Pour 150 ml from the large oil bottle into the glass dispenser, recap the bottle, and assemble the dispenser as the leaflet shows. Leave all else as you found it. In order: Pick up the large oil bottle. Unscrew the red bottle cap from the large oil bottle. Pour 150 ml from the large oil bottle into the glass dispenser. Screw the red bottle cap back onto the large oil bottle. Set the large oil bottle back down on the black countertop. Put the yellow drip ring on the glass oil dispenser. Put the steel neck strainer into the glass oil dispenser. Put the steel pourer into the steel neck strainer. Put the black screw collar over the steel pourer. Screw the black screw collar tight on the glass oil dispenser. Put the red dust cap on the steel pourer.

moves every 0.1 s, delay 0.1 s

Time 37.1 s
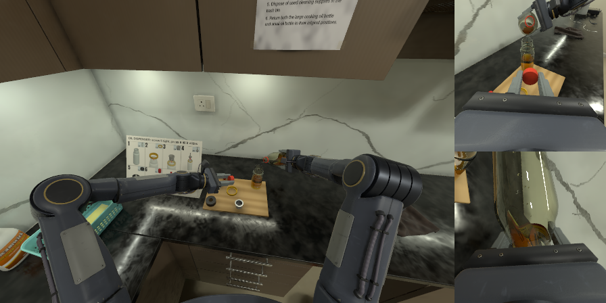C537 R571636406473552581511418556074e574559296 L507631370585539534533511406031e408571301

R501498467493504514500 L531467496507510514500
R502499465493504515500 L531467496508510514500
R501499466494504514500 L531468496508510514500
R500499469494503512500 L531469497507509514500
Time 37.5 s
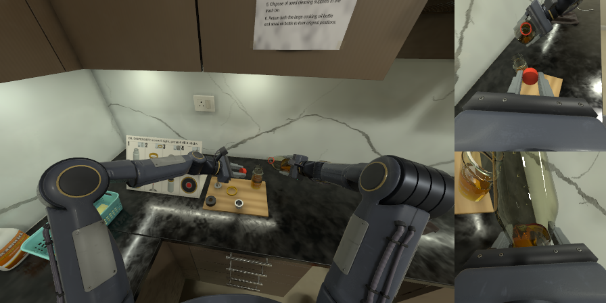C537 R571636394467553578530428562074e576554288 L519618369581551528516525405031e428557296

R500499474495502510500 L531469497507509513500
R500498480496502508500 L530471497507509512500
R500499486498502506500 L528477498506508511500
R499498491499501503500 L525485499505506508500
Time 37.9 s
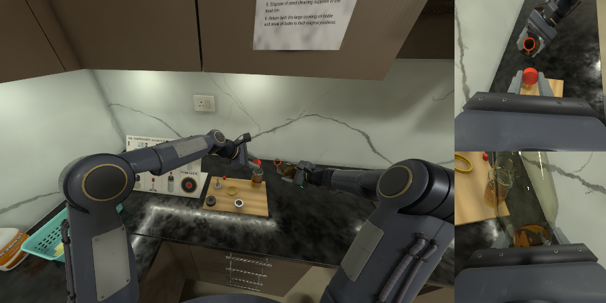C537 R571636384461553575543439566074e577552283 L534605368572565522495537407031e444553294

R499498495 L521492499504504505500
L515498499
L509501499
L505502500500500500500
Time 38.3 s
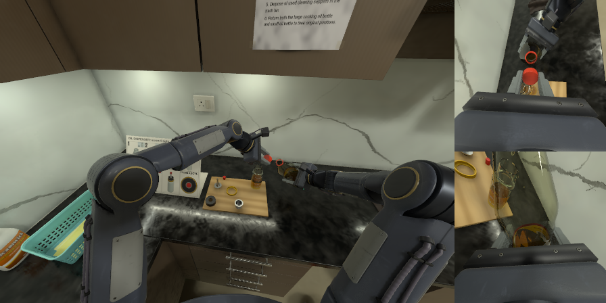C537 R571636382461553575544440566074e577552283 L541603368570568522490540409031e451554295

L502500500
hold
L499499498
hold
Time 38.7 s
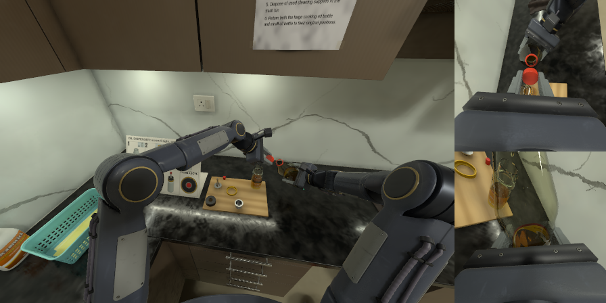C537 R571636383461553575544440566074e577552283 L542604369570568522490540409031e452555295

hold
hold
hold
L498498499
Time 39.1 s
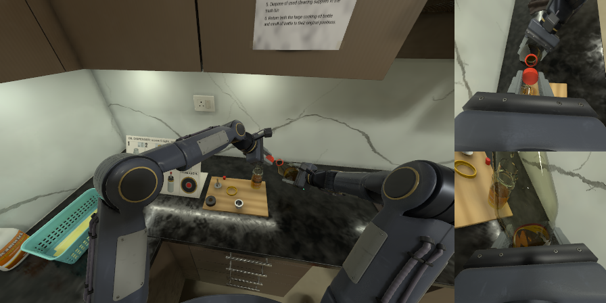C537 R571636383461553575544440566074e577552283 L542604369570568522490540409031e452555295

hold
hold
hold
L500500498500501499500
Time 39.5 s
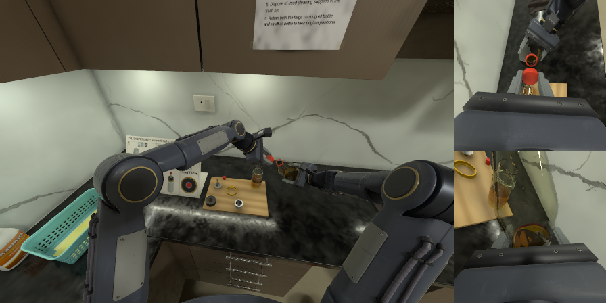C537 R571636383461553575544440566074e577552283 L542604369570568522490540409031e451555295

L503500498500502498500
L505500498500502497500
L505499498500501496500
L505499497499501496500
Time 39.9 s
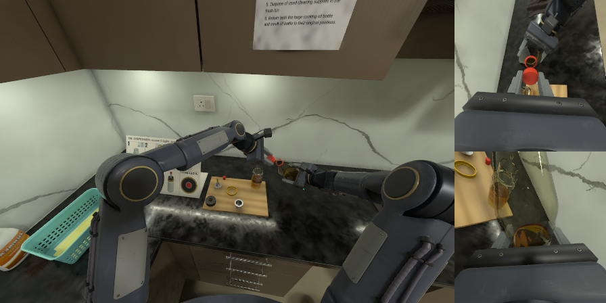C537 R571636383461553575544440566074e577552283 L544604368573565520490540409031e451556297

L505499497499502495500
L505499498500502495500
L504499499
L505499498
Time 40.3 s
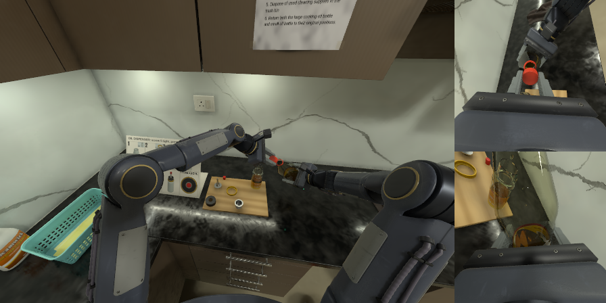C537 R571636382461553575544440566074e577552283 L546604368577561518490540409031e450557299

L505499498
L503501499
L501500499502502500500
L501498498505504501500
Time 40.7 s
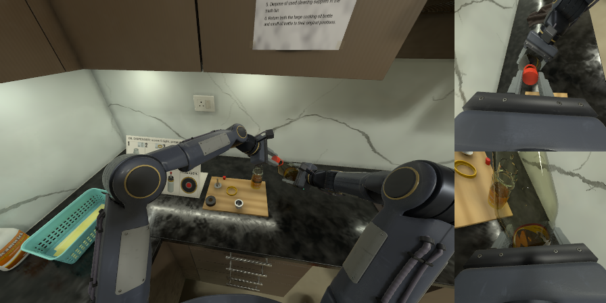C537 R571636383461553575544439566074e577552283 L549604368577561518490540409031e451558299

L502498498509507504500
L503498498513509506500
L502498499514509507500
L501499499514509508500
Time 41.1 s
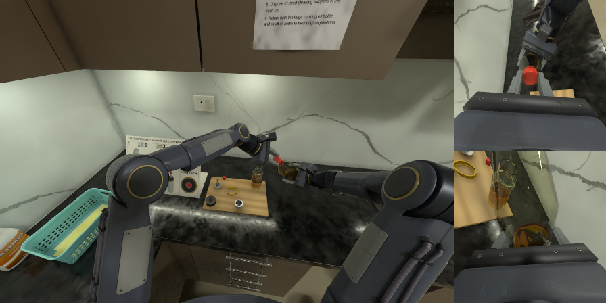C537 R571636382461553575545440566074e577552283 L550604368575564519475554420031e453558299

L500500499514510508500
L499500499513510508500
L499500499513511508500
L500500499513511508500
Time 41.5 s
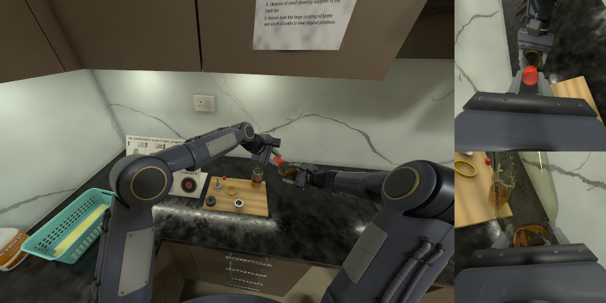C537 R571636383461553575544440566074e577552283 L550604368570568521458563435031e456557298

L500500499513510508500
L500501499512509508500
L500501500509507508500
L501502500506505506500
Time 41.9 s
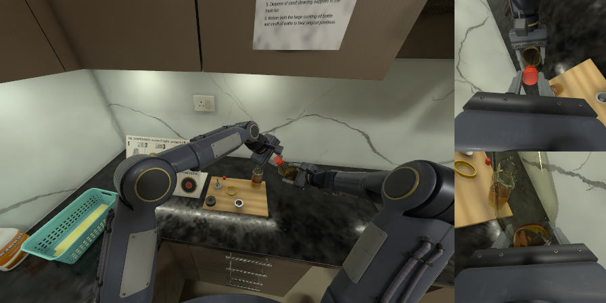C537 R571636383461553575544440566074e577552283 L551605368565572524442568455031e458557298

L501502500504503503500
L500502499
hold
L500501499
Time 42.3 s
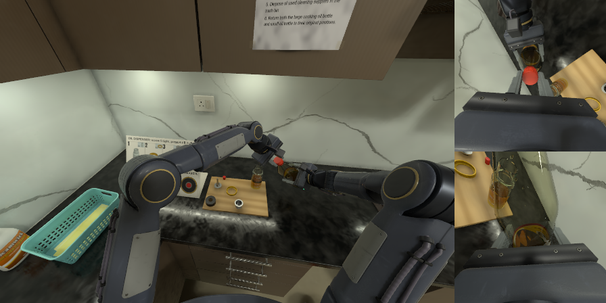C537 R572636383461554575544440566074e577552283 L551606368563573525438567460031e459558297

L500501499499500501500
hold
hold
L499501499507508503500
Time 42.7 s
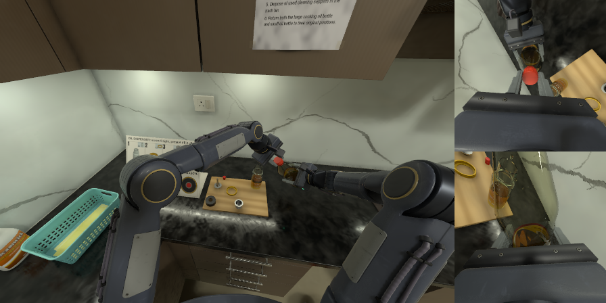C537 R572637383461554575545440566074e577552283 L551606368563574525437567460031e459558298

L499501499515518507500
L500501499523527510500
L500502499528533512500
L500502499531537513500
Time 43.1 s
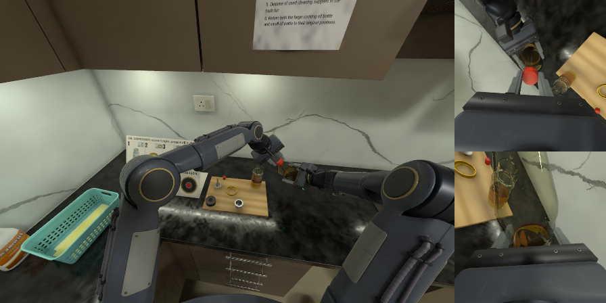C537 R572636383461554575545440566074e577552283 L552606368563574525424565500031e457559300

L499501499531537513500
L499501499532537513500
L500501499531537513500
L500501500531537513500
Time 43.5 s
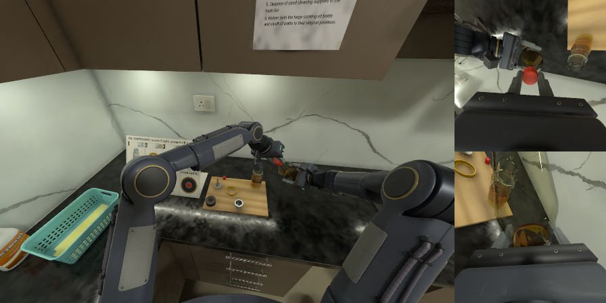C537 R572636383461553575544439566074e577552283 L551606368563574525434533567031e455561303

L500501500531536513500
L500501499532537513500e493510511
L500501499532537512500
L500501500532538512500
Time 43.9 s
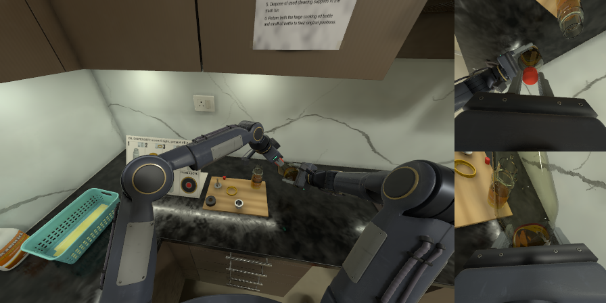C537 R572636383461553575544439566074e577552283 L552606368562574525480484597031e452565307

L500501500531537512500
L500501499531537512500
L500501499532538512500
L501500499531537512500
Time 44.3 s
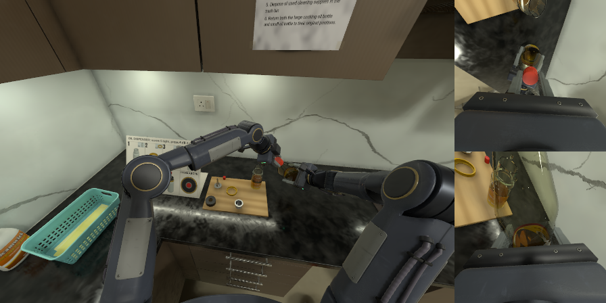C537 R572637383462554575544439566074e577552283 L551606368562574525544441567031e450568310

L501500499531537512500
L501501499531537512500
L500501498530537511500
L500501498526531510500
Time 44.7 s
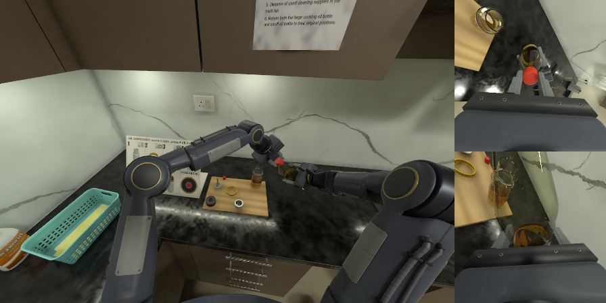C537 R572637383462554575544439566074e577552283 L552606369562574526575434511031e449571312

L501501498519523507512
L501501499510513503500
L500501499503505501500
hold
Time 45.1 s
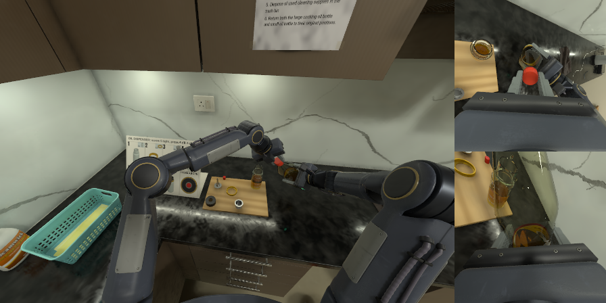C537 R571636383461554575544439566074e577552283 L552607369562574526578443474039e449573313

L499499498499499499500
L499498498492491496500
L499498499484481493500
L499499499476472489500
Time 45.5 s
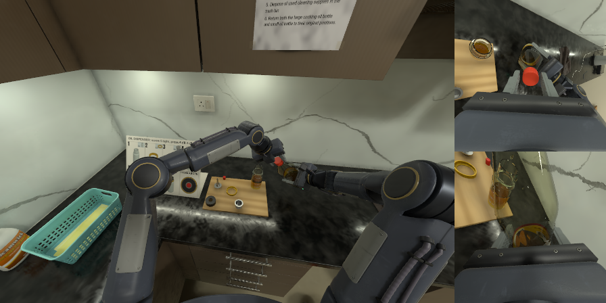C537 R571636382461553575544439566074e577552283 L552607369562574525578437493043e449572313

L499499498470464487500
L499499498467461487500
L499499499467461486500
L498499499467460486500
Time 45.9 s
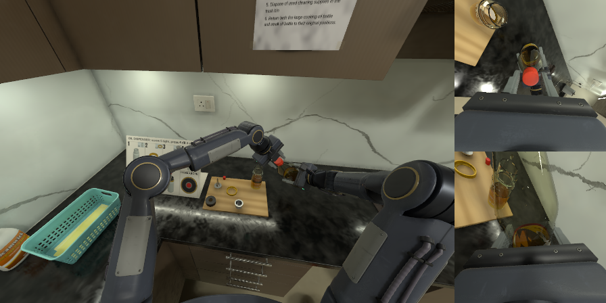C537 R571636382461553575544439566074e577552283 L552607369562574525554436554043e450568310

L499499498467460486500
L499498499467461486500
L499498499467461486500
L498499499466460487500e505496496
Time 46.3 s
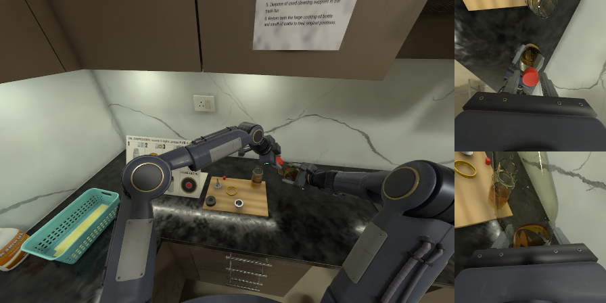C537 R571636382461553575544439566074e577552283 L552607369563574525488477597043e452565306

L499499498467461487500
L499500499467461486500
L499499498467461486500
L499498499467461486500
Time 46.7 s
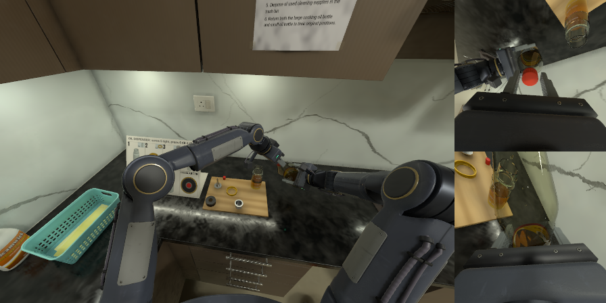C537 R571637382461553575544440566074e577552283 L552607369562574525436531570043e455562304

L499499499467460486500
L498500499467461487500
L499499498468462487500
L499498499473467489500
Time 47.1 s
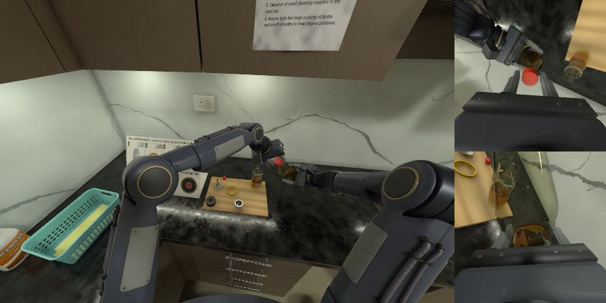C537 R571636383461553575544440566074e577552283 L552607369562574525422562509043e458560300

L499499498480476492500
L499499498489487495500
hold
L498499499
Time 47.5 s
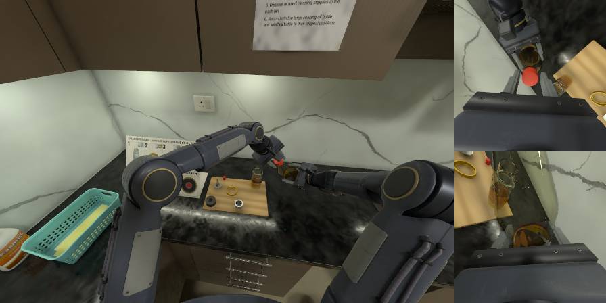C537 R571636383461553575544439566074e577552283 L552607369562574525432567471043e459559299

L498499499500500500482
hold
hold
hold
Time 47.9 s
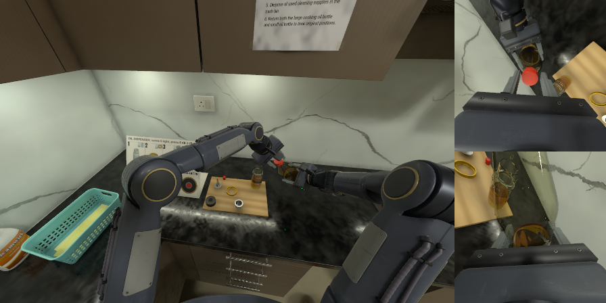C537 R571636383461553575544439566074e577552283 L552607369562574525432567470036e459559299

hold
hold
L499499499501500500493
L499499499501500500504
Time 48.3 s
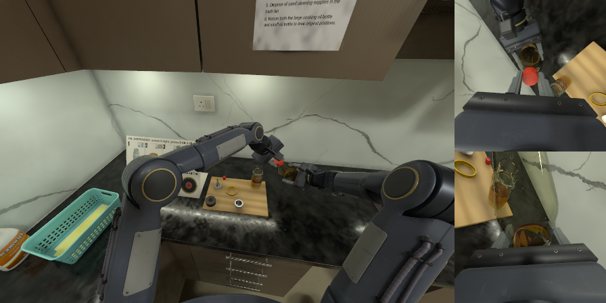C537 R571637383461553575544439566074e577552283 L552607369562574525432567471032e459559299

R499498499500500500500
hold
hold
hold
